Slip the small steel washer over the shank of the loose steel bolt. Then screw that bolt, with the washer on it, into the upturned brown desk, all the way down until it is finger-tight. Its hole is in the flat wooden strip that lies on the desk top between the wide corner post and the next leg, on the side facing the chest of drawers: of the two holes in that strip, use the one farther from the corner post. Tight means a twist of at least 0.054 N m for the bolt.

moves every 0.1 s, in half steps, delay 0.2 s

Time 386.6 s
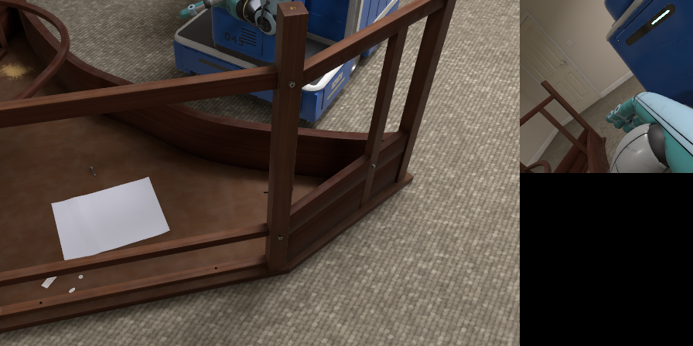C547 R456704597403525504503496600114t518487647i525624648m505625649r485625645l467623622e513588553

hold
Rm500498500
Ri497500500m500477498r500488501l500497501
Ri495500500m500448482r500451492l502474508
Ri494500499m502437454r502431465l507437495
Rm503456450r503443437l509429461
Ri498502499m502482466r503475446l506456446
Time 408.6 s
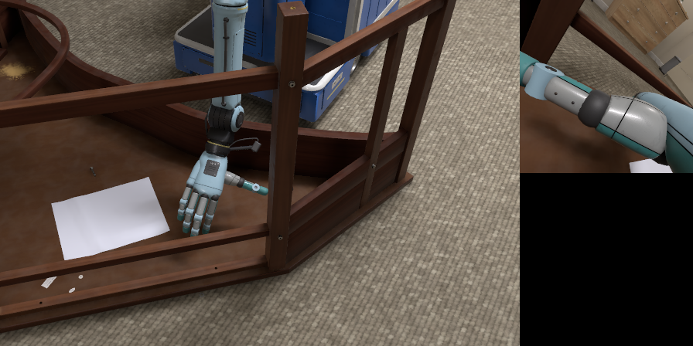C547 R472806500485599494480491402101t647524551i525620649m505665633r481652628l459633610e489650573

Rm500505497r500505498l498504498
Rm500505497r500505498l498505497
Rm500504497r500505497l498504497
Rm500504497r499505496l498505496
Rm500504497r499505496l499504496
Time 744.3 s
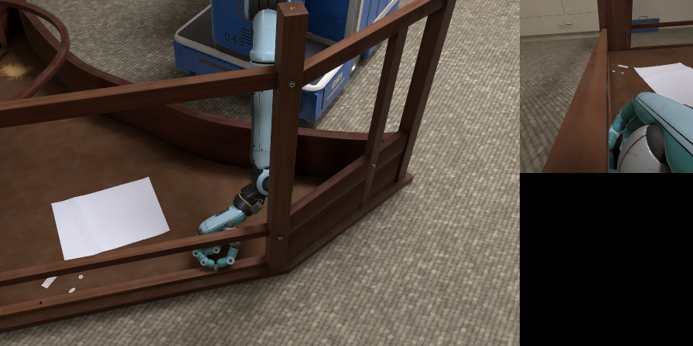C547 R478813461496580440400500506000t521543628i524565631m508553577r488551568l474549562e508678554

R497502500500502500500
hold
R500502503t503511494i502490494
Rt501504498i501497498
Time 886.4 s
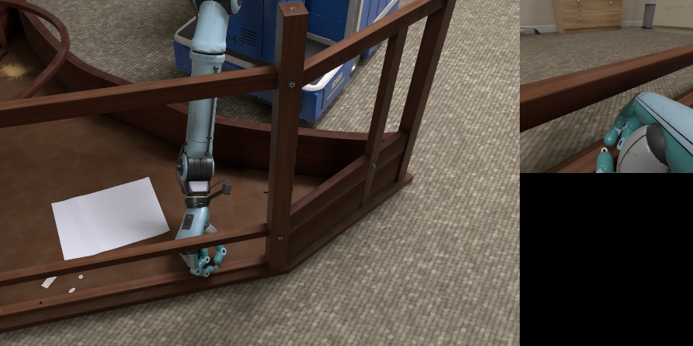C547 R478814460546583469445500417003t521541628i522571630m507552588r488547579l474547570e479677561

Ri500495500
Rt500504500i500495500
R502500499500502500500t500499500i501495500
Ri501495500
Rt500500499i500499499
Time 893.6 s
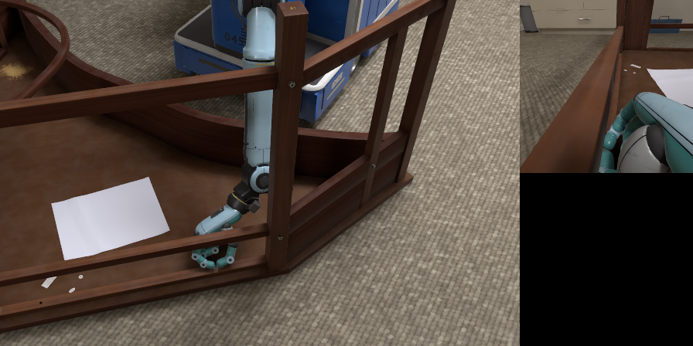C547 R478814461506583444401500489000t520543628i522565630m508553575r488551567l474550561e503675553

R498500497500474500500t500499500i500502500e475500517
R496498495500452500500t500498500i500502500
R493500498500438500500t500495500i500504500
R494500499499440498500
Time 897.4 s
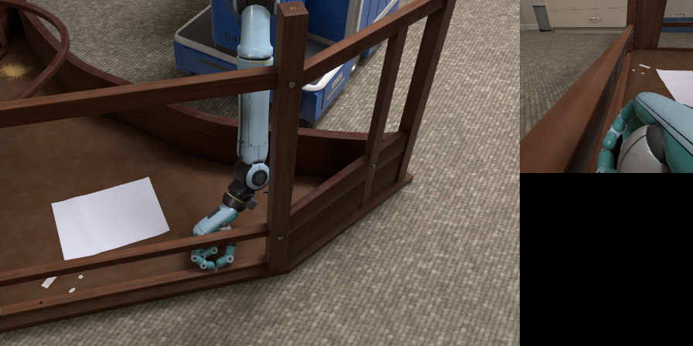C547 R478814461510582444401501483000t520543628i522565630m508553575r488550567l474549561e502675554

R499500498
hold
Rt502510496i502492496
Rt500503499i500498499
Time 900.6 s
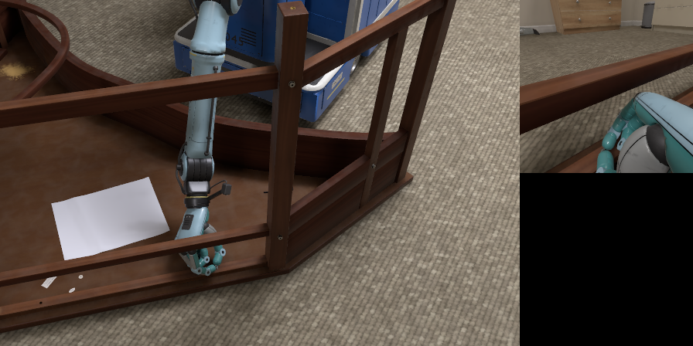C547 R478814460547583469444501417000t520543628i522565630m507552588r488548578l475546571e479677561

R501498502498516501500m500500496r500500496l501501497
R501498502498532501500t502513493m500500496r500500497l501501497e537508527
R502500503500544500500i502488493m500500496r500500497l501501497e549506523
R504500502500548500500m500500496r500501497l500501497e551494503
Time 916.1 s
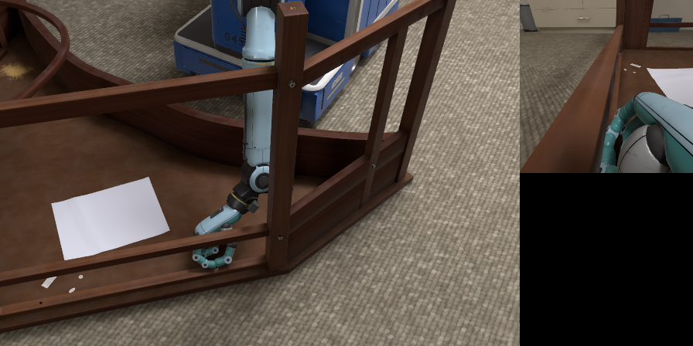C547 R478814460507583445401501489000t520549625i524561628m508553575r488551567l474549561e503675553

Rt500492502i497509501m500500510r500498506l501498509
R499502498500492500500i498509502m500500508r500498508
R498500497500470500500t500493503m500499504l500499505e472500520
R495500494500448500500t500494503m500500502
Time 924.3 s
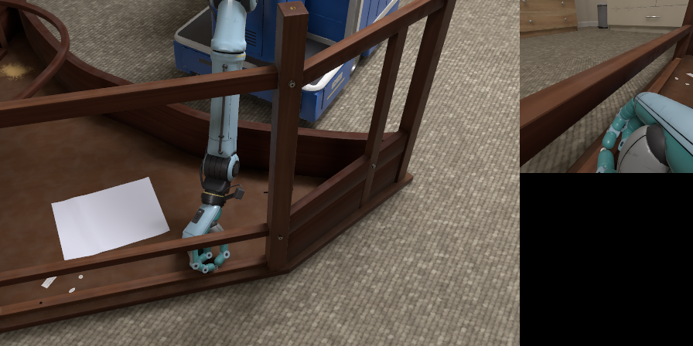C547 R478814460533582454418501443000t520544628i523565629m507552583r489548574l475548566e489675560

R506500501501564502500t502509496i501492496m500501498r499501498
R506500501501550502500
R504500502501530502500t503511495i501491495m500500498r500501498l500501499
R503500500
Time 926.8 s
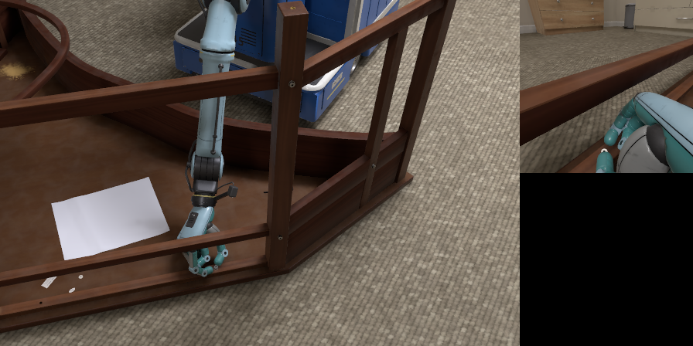C547 R478815460542583465436500423004t521541628i521572630m508553586r488548578l474548569e482678563

hold
Rm500499501
hold
Rt500502500i500497500
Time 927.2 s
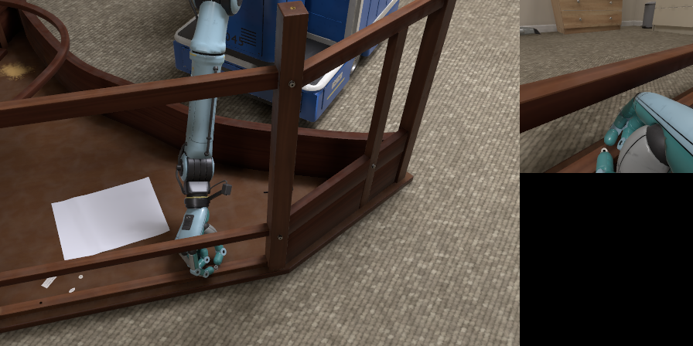C547 R478815460547583469445500417003t521541628i521572630m508552588r488548578l475546570e479677560

Rt500505500i501494500
hold
R500500500500502500500t500504500i501494499
R500498500t500498500i501494500
Rt500502498i500497498m500500499
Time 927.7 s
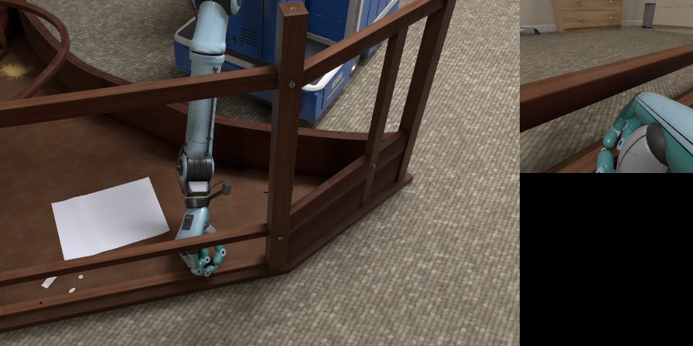C547 R478815460547583469445501417000t521544628i522567630m508551588r488548578l475546570e479677560

Rt501508495i501494495m500500497r500500497l500501498
Rt502513493i502490492m500500496l501500497
R500500500500506500500m500500496r500500496l501500497
R500500500500520500500t502513494i503488493m500500496r500500497l501501497
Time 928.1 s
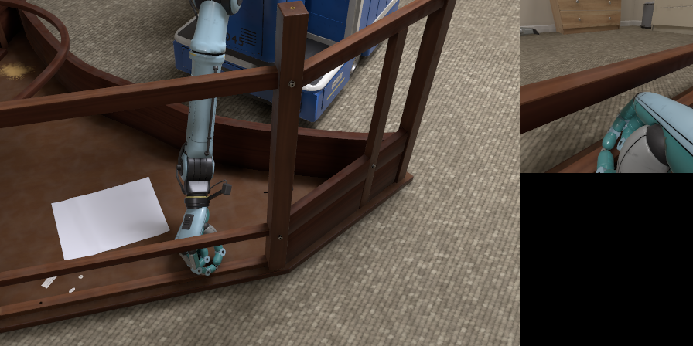C547 R478814460547583469444501417000t520543628i522565630m508551587r488548578l475547570e479677560

R501500502500534500500m500500496r500500497l500500497e540508524
R504498502500544500500i501488493m500500496r500500497l500500497e549502517
R506498501500548500500m500500496r500500497l500500497e552492497
R504500502501550502500m500500496r500501497l500501497e549484478
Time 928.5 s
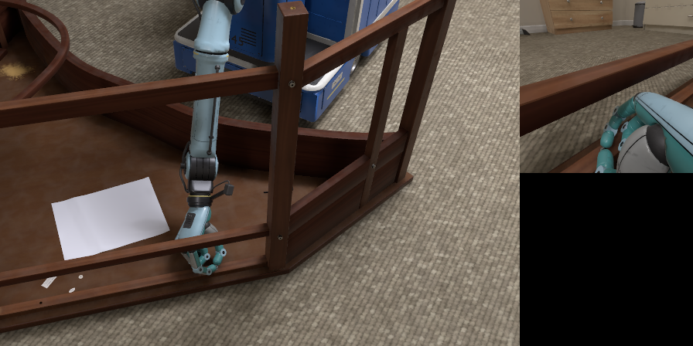C547 R478815460544583465437501423000t521544628i527565630m508552582r489548573l475547566e481677562

R504502502501552502500t504513493m500500497r499501497
R504502502501556502500m500501498r499501497l500501498
R506502501501562502500
R506500501501564502500m500502498r500502498l500501499
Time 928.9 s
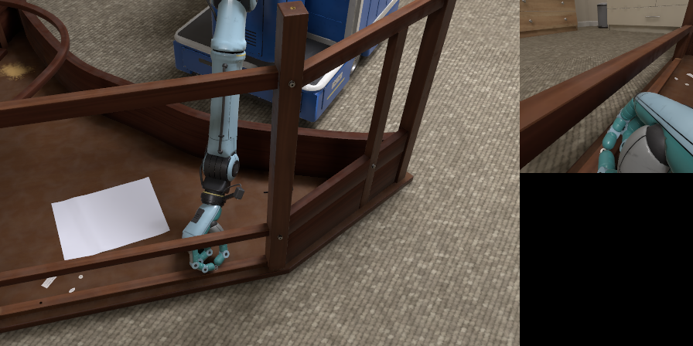C547 R478814460533583454418501443000t519544628i522565630m508552577r489549569l475548562e489675561

R507500499502566503500
R506500498502550503500
R507502499501530502500t502508497i502491495r500501499l500501500
R502502503501512502500
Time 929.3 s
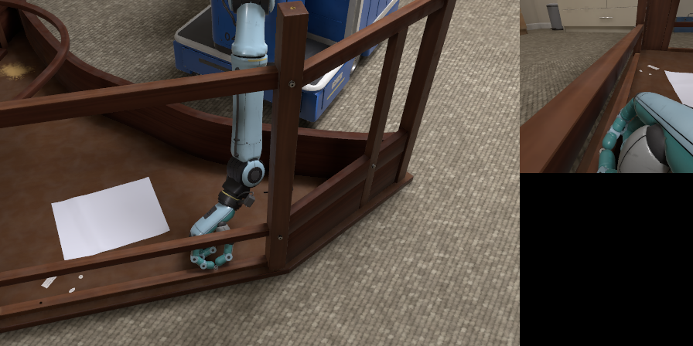C547 R477814461514582445403501476000t521549625i523562628m508554574r488550567l474549561e499674555

R501502502
Rt501508496i500491495
Ri499491495
Rm500500501
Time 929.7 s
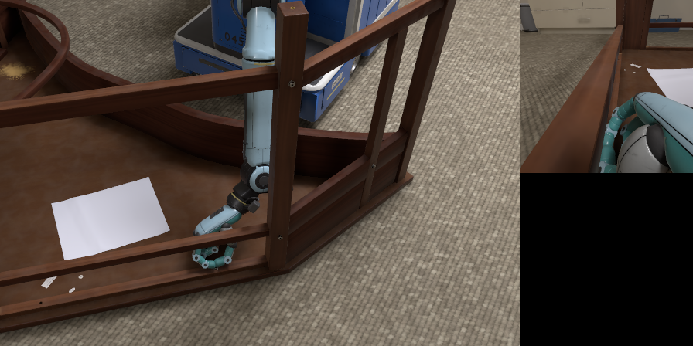C547 R478814461506583444401500489000t521549626i525561628m508554574r488551566l474550561e503675553

Rt500503498i497496497m500499504r500499502l501499502
Rt500496501i495505500m500497509r500499504l501499505
R502502499500498500500t500492503i495510502m500499507r500499507l501497509
R499502498500492500500t500492503m499499509r500498506
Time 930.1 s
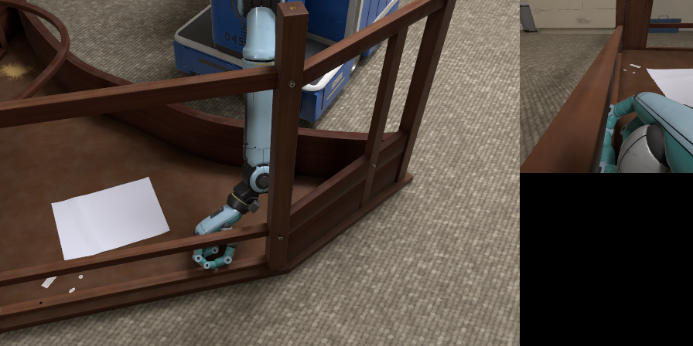C547 R478814461506583445401500489000t521549626i527560628m508553576r488551567l474550561e503675553

R498500497500470500500t499492503i498506501m499500506r500499503e471498518
R495500494500448500500t499493503r500500502l500500502
R495502497500436500500t499493504r500500502
R496502498499438498500r500500502
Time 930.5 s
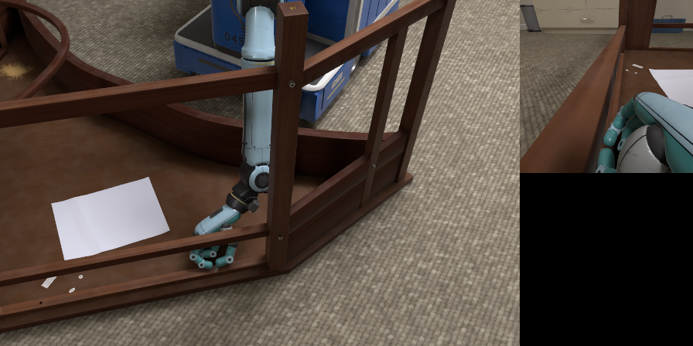C547 R478814460509583445401500484000t521544626i522570630m507551587r488549574l474547570e502675554

R497502500500442497500t501496503r500500502
R496500498499446498500t501501499r500500502
R496500498500448500500t501502499r500499502
R494500499500450500500t500503499e451514519
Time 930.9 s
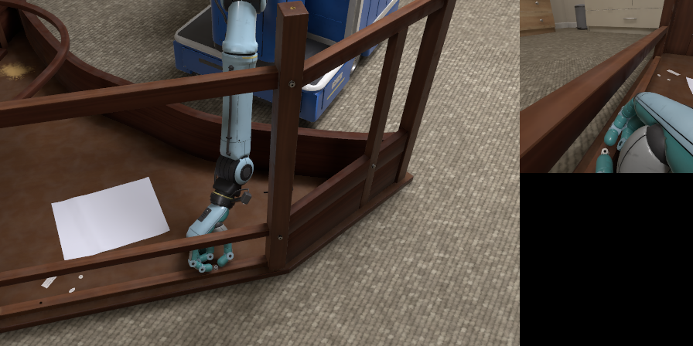C547 R478814460527583451413500451006t520538629i521571629m507551588r488549577l474547571e493675560

R494500499500450500500e447500491
R495500497499452498500e444490468
R497500500500460497500
hold
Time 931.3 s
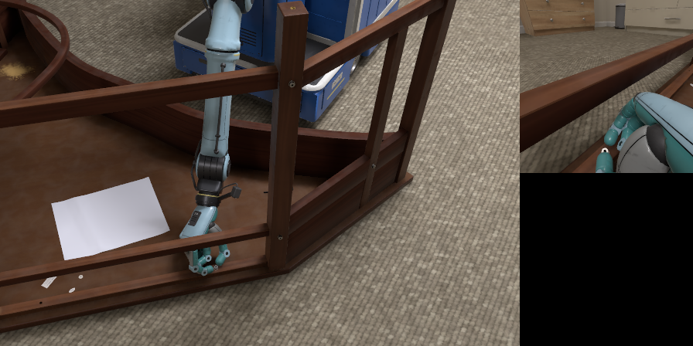C547 R478815460540583462431500428003t521540628i521571629m507551588r488548579l474547571e485678564

hold
hold
hold
hold
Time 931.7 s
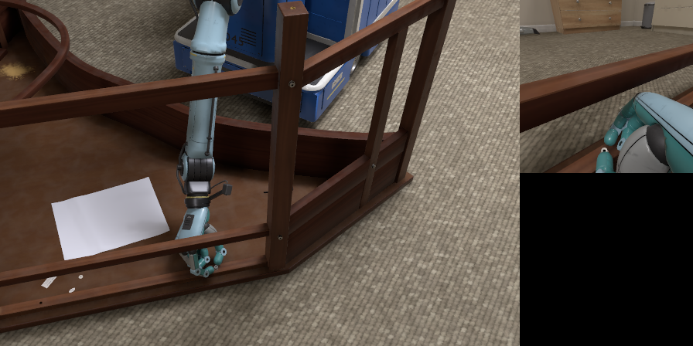C547 R478815460546583469444500417003t521541628i521571629m507551588r488548579l474547571e479677560

R502498499501514502500
R503496500504528505500
R506496501505538506500
R507496502505540506500e547480491
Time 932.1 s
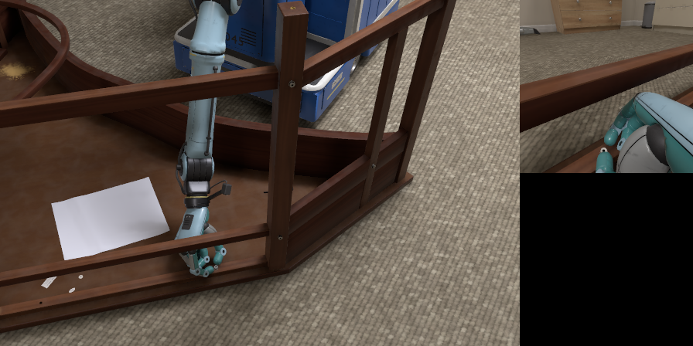C547 R478815460546583469443500418003t521541628i521571629m507551588r488548579l474547571e479677560

R505500503505532506500e535480483
Re521484481
hold
hold
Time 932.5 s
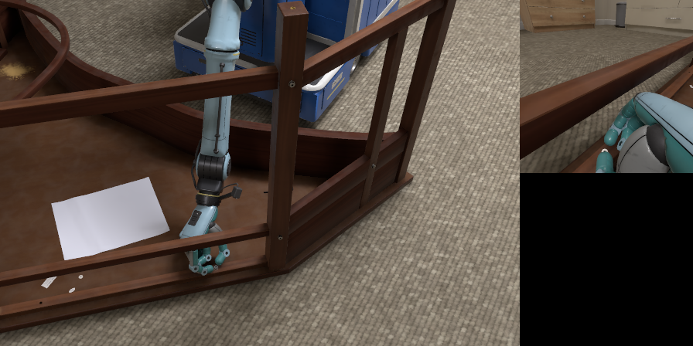C547 R478814460536585462427500432003t521541628i521571629m507551588r488548579l474547571e486674560

R500498500500500500500
hold
hold
hold
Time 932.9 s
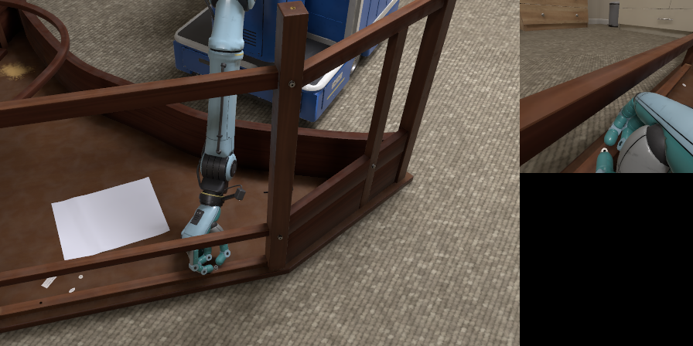C547 R478814460534586462425500434003t521541628i521571629m507551588r488548579l474547571e487673559

R499500498t500502500i500498500
Rt500504500i500495501
hold
Rt500504500i501495500
R502498499500502500500t500499499i501494499
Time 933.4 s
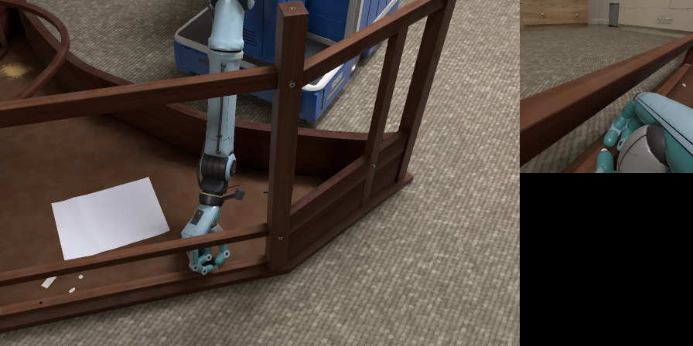C547 R478814460534586462425500434000t521543628i522569630m507551588r488548579l474547571e487673559

Rt500500499i500498499
Rt501504497i501496497m500501499r500500499l501500499
R500500500500502500500t502511495i502491494m500500497r500500496l501500497
R500500500500514500500t502516491i503485490m500500496
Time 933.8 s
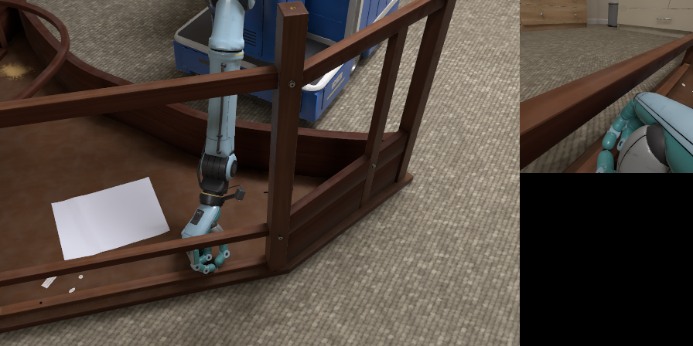C547 R478814460534586461424500435000t521543628i522565630m507551588r488548579l474547571e487673559

R501500502500526500500m500500496r500500496l501500497
R503500500500542500500t502517491m500500496r500500497l501501497
R503500500500550500500m500500496r500500497
R504500502501556502500m500500496r500500497l500500497
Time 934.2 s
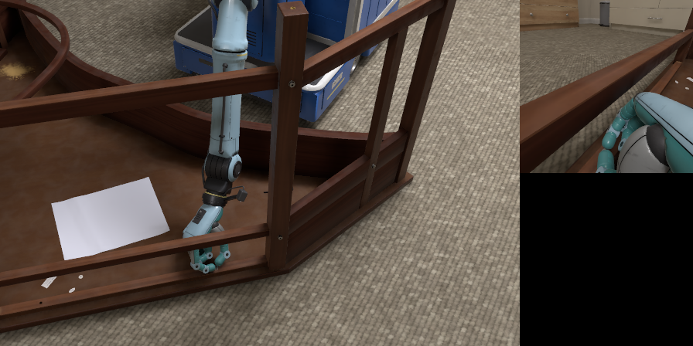C547 R478814460531586458419500442000t520543628i523565630m507552583r489548574l475547567e489673558

R503500500501558502500m501500496r500501497l500500497
R503500500501554502500t504516492m501500497r500501497
R503502500501548502500m500501497r499501497l500501498
R504504505503532500500t503511495i502488494r499501498l500501498
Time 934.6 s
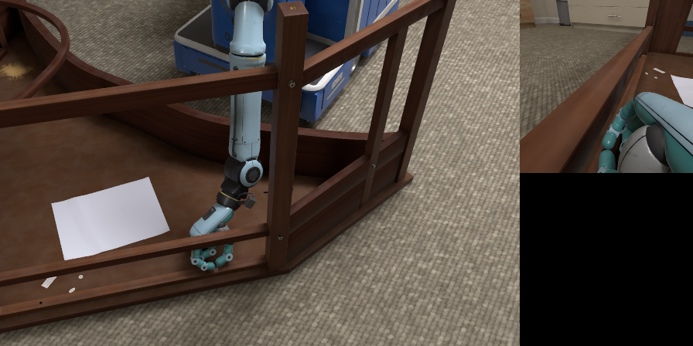C547 R478814460516585451405501470000t520548625i523563629m508552578r489548570l475548563e497671553

Rm500501498r499501498
Rt502512494i502488493m500501499r500502499l500501499
Rt503513493i503487492r500502499
hold
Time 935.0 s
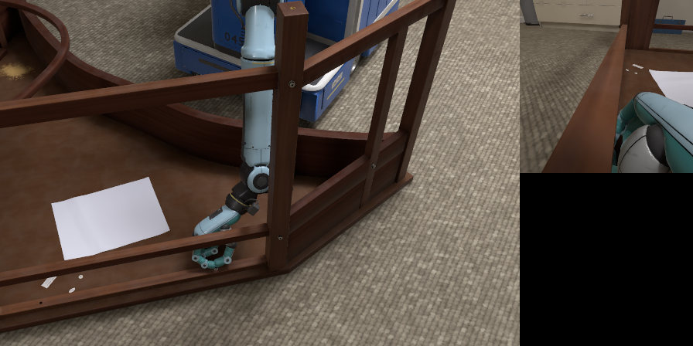C547 R477814460507586449401501487000t520549626i523561628m508553575r488549567l474549561e503673551

hold
Rt502511495i502490494m500501498r500501498l500501499
R500500500t502506497i502494496l500501498
Rt501504498i501496497m500500499r500500499l500500499
Rt501497500i500503500m500498506r500497503l500500503
Rt500491501i498510501m500498512r500498507l501498507
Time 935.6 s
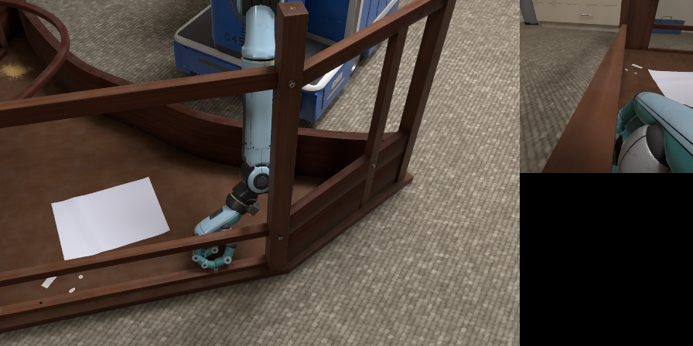C547 R478814460507586449401501487000t520549626i524561629m508554573r488551566l474550560e503673551

R500500500500498500500t500490502i499512501m500499509r500498511l501497507
R499500498498484501500i498508501m500500507
R496500498497464500500t500496502m500500505r500499505l500499502
R496500498496448501500t500500501i499500500r500500503l500500502
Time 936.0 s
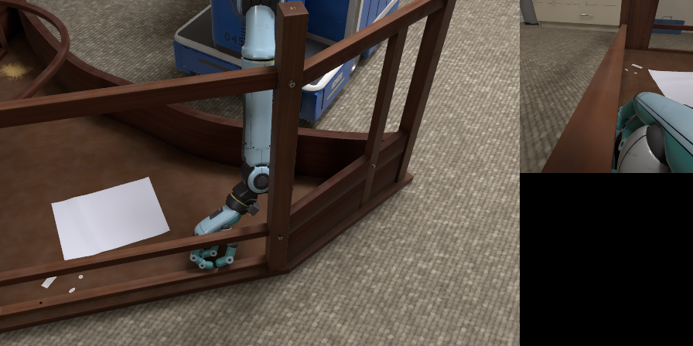C547 R478814460507586449401501487001t520542626i523570629m508552583r488548573l474548566e503673551

R497500500497440500500e443504541
R497502500496438498500l501500502e440514550
R496500501498440497500
R496502501498442497500l500500502
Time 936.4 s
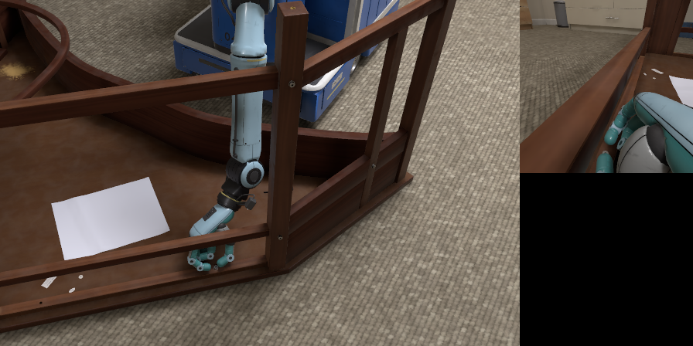C547 R478814460519585451407499463005t520539628i521573630m508552588r488548579l474547569e497672554

R496500501499446498500l500499501e445518531
R496502501499450498500e449510510
R497500500498456497500
R498502501499464496500t500501499
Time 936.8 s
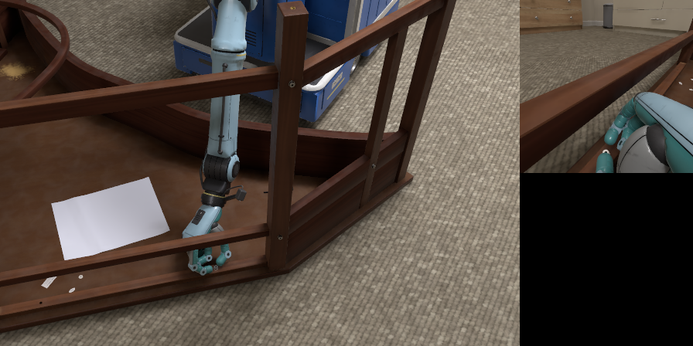C547 R478814460535585460425499434005t520540628i521573630m508552588r488548579l474547571e488675561

hold
Rt500501500
hold
hold
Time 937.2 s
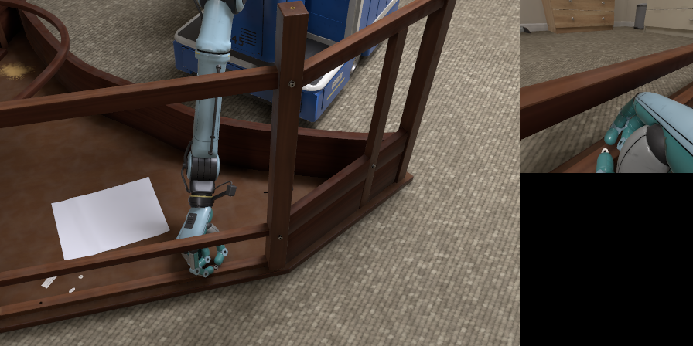C547 R478814460543584468441500420004t520540628i521573630m508552588r488548579l474546571e481676561

Ri500501500
Rt500503500i500497500
Rt500504500
Rt500504500i500496500
Rt500503500i500496500
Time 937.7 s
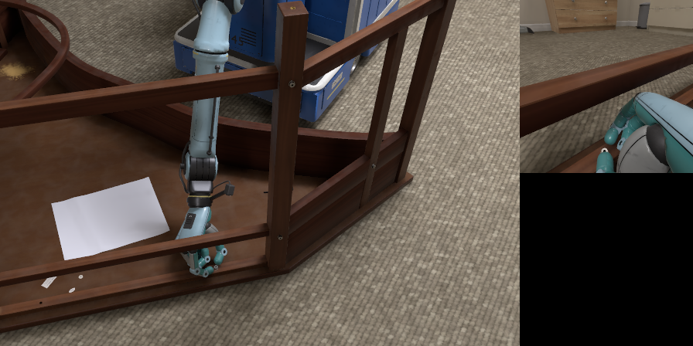C547 R478814460544584468441500419003t520541628i521573630m508552588r488548579l474546571e480676560

Rt500498500
Ri500496500
Ri501496500
R500500500i501496500
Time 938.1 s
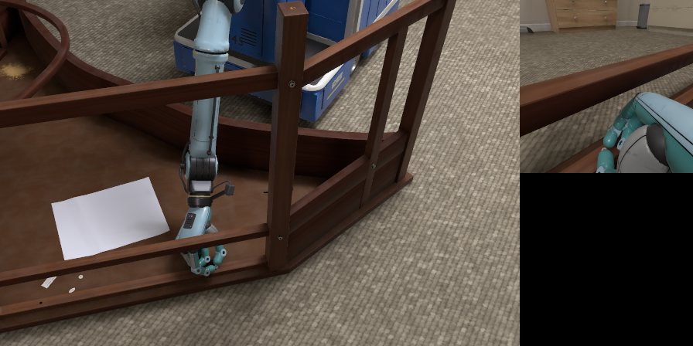C547 R478814460544584468441500419000t520543628i522568630m508552588r488548579l474546571e480676560

Rt500503499i500499499
Rt501511495i501493495m500500498r500500497l500501498
Rt503518491i503486490m500500496r500500496l501501497
Rt504523486i505480485
Rm500500496r500500496l501501497
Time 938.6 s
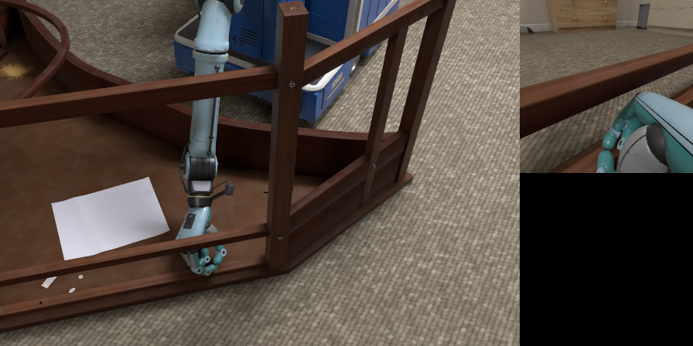C547 R478814460544584468441500419000t520543628i522565630m508552587r488548578l474546570e480676560

R500500500500506500500t504524486i505479485m500500496l501501497
R500500500500518500500m500500496r500500497
R501500502500528500500i505478485m500500496r500500497l500500497
R501500502500536500500
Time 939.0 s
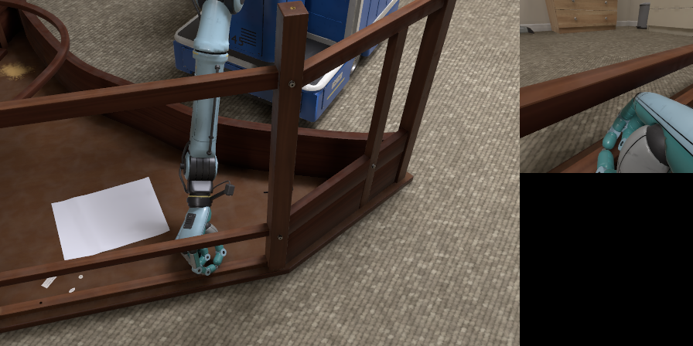C547 R478814460544584468441500419000t520544628i522565630m508552582r489548573l475548566e480676560

R501500502500534500500i505478484m500500497r499501497l500500497
R501502502501528502500t504524485m500501497r499501497l500501498
R501502502501518502500
Rm500501498r500501498l500501499
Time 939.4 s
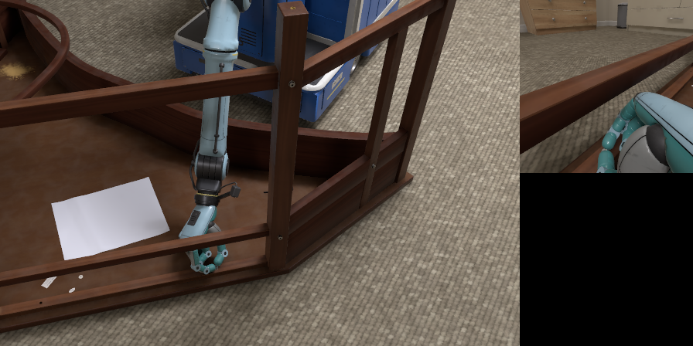C547 R478814460538584461428500431000t519544628i522565631m508552578r488548570l475548563e485675562

hold
hold
Rr500502499
hold
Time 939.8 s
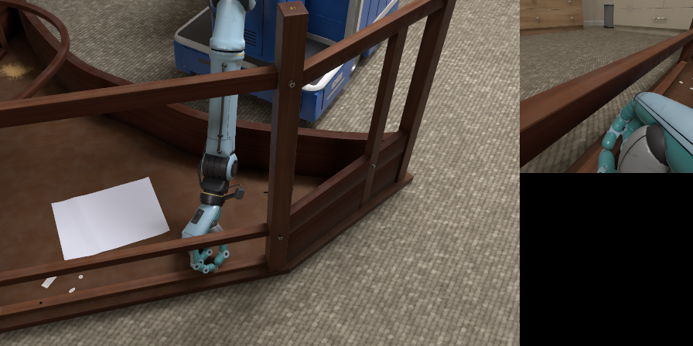C547 R478814460534584458423500437000t519544628i522565631m508554575r488549567l474549561e488675561

R500502500500502500500
R500502500500512500500
R500502500500522500500
R503502500500534500500
R503502500500538500500
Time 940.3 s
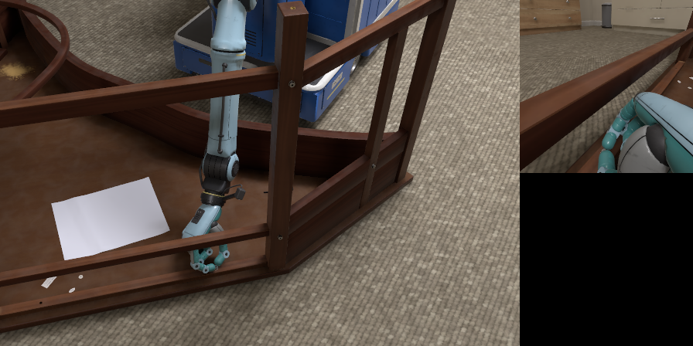C547 R478814460533584457421500439000t519544628i522565631m508554575r488551567l474549561e488675561

R503502500500532500500
R501502502500522500500
hold
hold
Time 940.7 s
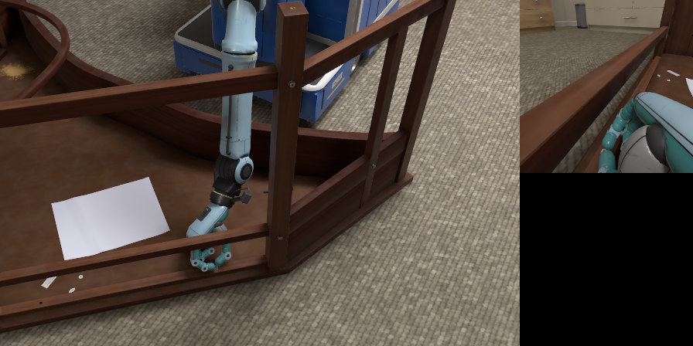C547 R478814460525584451410500456000t518544628i522565631m508554575r488551567l474549561e493673557

R499502498501502502500
hold
hold
hold
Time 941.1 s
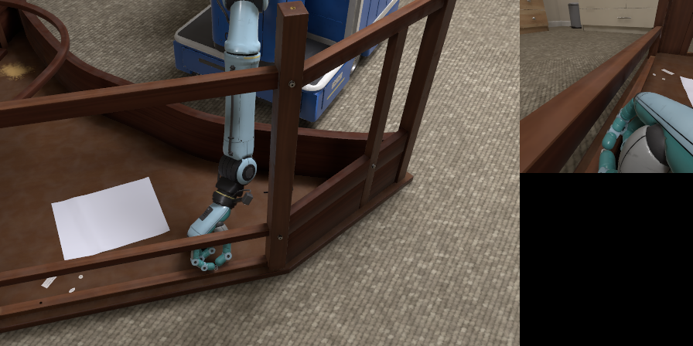C547 R478814460523584451409500458000t518544628i522565631m508554575r488551567l474549561e495673557

R500502500500510500500
R502502499500520500500t507523486
R503504500500528500500
R503504500500528500500
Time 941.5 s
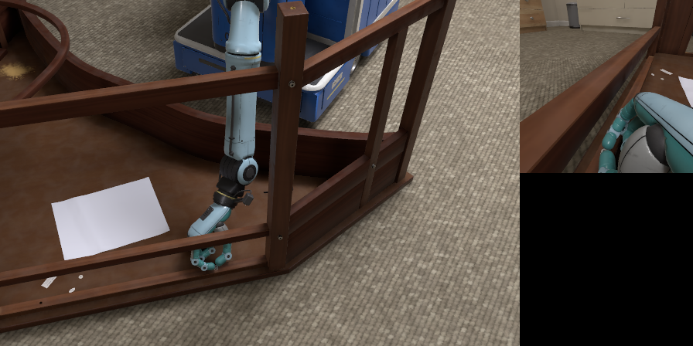C547 R478814460521584450408500461000t518544628i522565631m508554575r488551567l474549561e495673556

R502504499500524500500
R502502499500518500500
hold
R500502497
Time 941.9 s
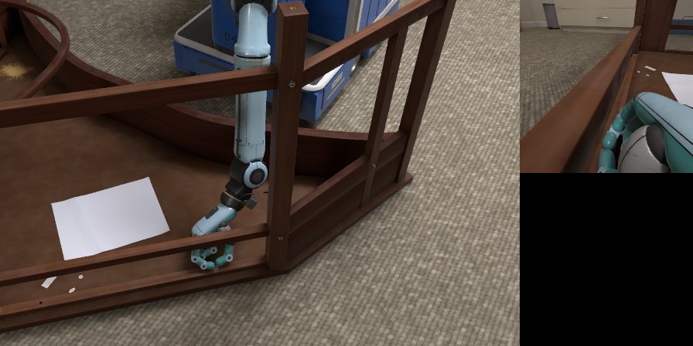C547 R478814461514584447403500475000t519545627i522565631m508554575r488551567l474549561e499673554

R499502498500502500500
hold
hold
R500500497
hold
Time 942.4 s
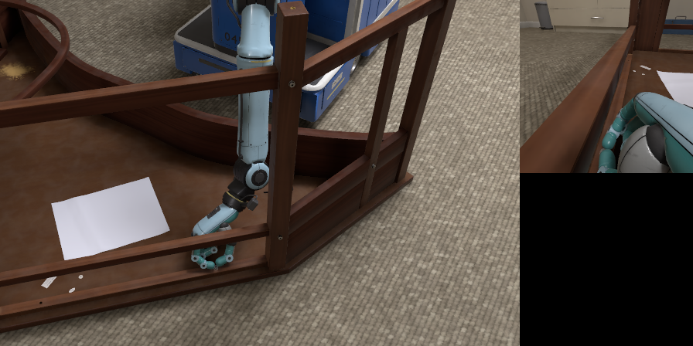C547 R478814461512584447402500479000t519545627i522565631m508554575r488551567l474549561e501673554

Rt506522488i505478483
hold
R499500496
hold
hold
R499498496
R499496496
hold
hold
hold
R499494496
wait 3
R499492496
hold
R499490496
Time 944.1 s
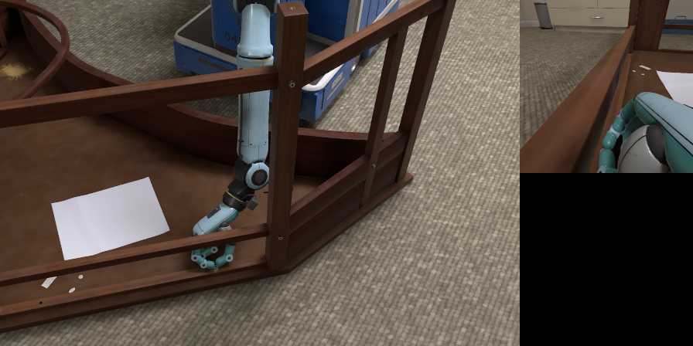C547 R478814461512584447402500479000t519545628i522565631m508554575r488551567l474549561e501673553

hold
Rt504520488i504483489
hold
hold
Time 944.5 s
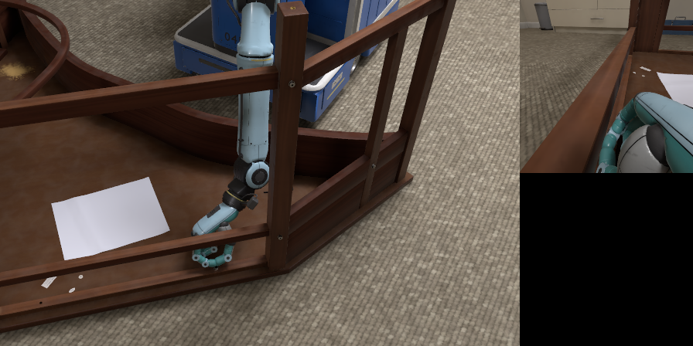C547 R478813460512584447402500479000t520548626i523560627m508554575r488551567l474549561e501672553

Rt504521487i504482488
Rt504518488i504484489m500500501r500500501
Rt502508495i501495496m500500502r500497503l500499502
Rt501495500i499508501m499499507r500498508l501498507
Rt500490501i498513502m499498512r500498506l501498509
R499500498500488500500
R498502497500470500500m500500506r500500502l500499503
